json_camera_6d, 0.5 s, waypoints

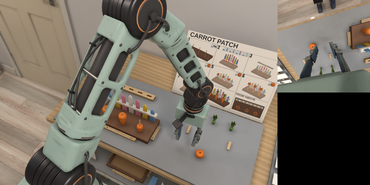R 177 168 940, 2 68 73, -89 -33 33, 50. Base. Camera 912, -3 -68 -73
{"arm": {"position": [0.177, 0.168, 0.940], "rotation": [-0.465, 0.652, -0.600, -0.885, -0.328, 0.329], "gripper": 0.050}, "base": [0.000, 0.000, 0.000]}

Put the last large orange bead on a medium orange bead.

{"arm": {"position": [0.230, 0.207, 0.947], "rotation": [-0.467, 0.655, -0.594, -0.884, -0.322, 0.340], "gripper": 0.050}, "base": [0.000, -0.001, 0.000]}
